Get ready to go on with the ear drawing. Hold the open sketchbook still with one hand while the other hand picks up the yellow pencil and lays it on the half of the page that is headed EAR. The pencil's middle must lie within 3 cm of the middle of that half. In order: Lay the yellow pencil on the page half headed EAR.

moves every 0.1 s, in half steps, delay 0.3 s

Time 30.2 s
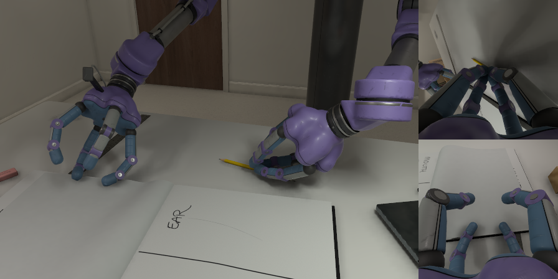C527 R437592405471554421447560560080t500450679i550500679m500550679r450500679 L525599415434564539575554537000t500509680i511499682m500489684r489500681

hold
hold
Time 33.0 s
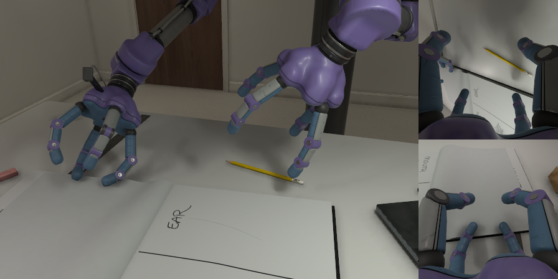C527 R437592405471554421447560560080t500450679i550500679m500550679r450500679 L527578414448583522577534554169t500596683i616500677m500408683r384500677

Lt500501499r495500496
hold
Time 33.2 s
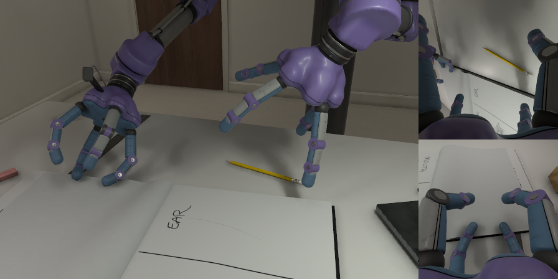C527 R437592405471554421447560560080t500450679i550500679m500550679r450500679 L527578414448583522577534554196t500608680i640500663m500392680r361500663

L498500499499498497500t500486500m500512499
L497500501498494492500
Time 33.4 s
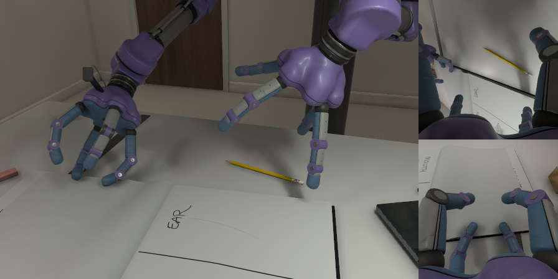C527 R437592405471554421447560560080t500450679i550500679m500550679r450500679 L527578414448583522577534554196t500610679i645500658m500391679r355500659

L497502501498490487500t500489500m500510499
L497504501499488486500t500494500m500511500
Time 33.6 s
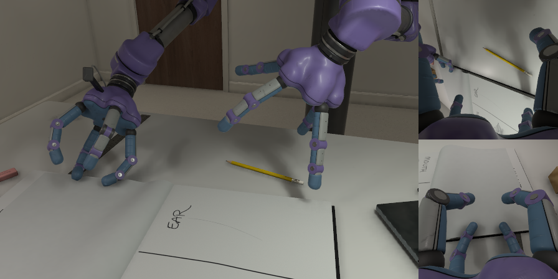C527 R437592405471554421447560560080t500450679i550500679m500550679r450500679 L527578414449583522577533554196t500609679i646500658m500391679r354500657

L498504499497488485500t500496500m500513500
L497504501497488485500t500496500m500512500
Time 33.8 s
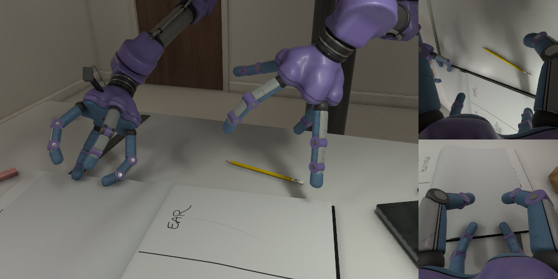C527 R437592405471554421447560560080t500450679i550500679m500550679r450500679 L527578414451585520577531556175t500597679i646500658m500402679r354500657

L496504502497488485500t500494500m500512500
L497506501497486485500t500492500m500512500
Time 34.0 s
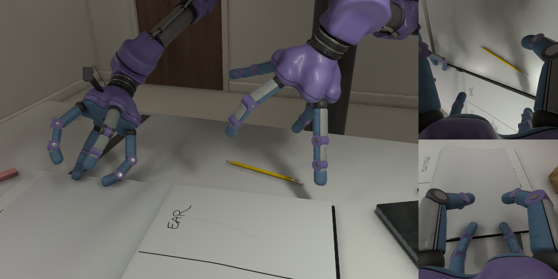C527 R437592405471554421447560560080t500450679i550500679m500550679r450500679 L527579414455587518576527559166t500593679i646500658m500408679r354500658

Rm495515503 L496506500497486485500t500492500m500512500
L497508501498486483500t500492500m500512500
